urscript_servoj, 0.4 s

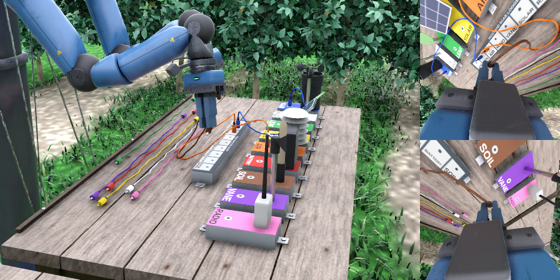R joints -6 29 90 -14 -109 -66, 621 -209 187, 17 -21 -96, 89 -37 24, 12. L joints -20 17 105 -20 -110 -50, 550 120 178, 29 23 -93, -83 -43 -36, 12. Torso joints 736. Base. Camera 971 -1377 582, -27 90 -34, 96 29 1
servoj([-0.1055, 0.5084, 1.5668, -0.2446, -1.9090, -1.1541]) # right
rq_move(223) # right
servoj([-0.3503, 0.3053, 1.8363, -0.3467, -1.9209, -0.8813]) # left
rq_move(223) # left
set_torso([0.736])
set_base([0.000, 0.000, 0.0000])

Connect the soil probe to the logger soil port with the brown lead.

servoj([-0.0532, 0.5858, 1.4594, -0.0328, -1.8132, -1.0075]) # right
rq_move(255) # right
servoj([-0.4742, 0.3877, 1.7407, -0.2136, -1.8288, -0.5519]) # left
rq_move(255) # left
set_base([0.000, 0.000, 0.0001])
